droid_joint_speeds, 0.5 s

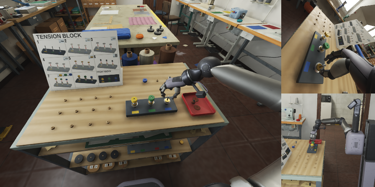R joints 148 68 40 110 -50 -55 -36, 452 -181 89, 2 2 -100, 47 88 2, 27, tips 13 20 104, 20 60 105, 5 60 105, -8 34 55. Torso joints 618. Base. Head -7 47. Camera 130 -12 471, 68 -8 -73, -12 -99 0

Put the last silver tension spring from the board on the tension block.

[-0.42, -0.35, 0.14, -0.70, 0.19, 0.08, -0.13, 0.67, 0.002, 0.000, -0.001, 0.000, -0.003, 0.000, 0.000, -0.004, 0.000, 0.000, 0.000, 0.000, 0.002, 0.000, 0.000, 0.000, 0.00, 0.00]
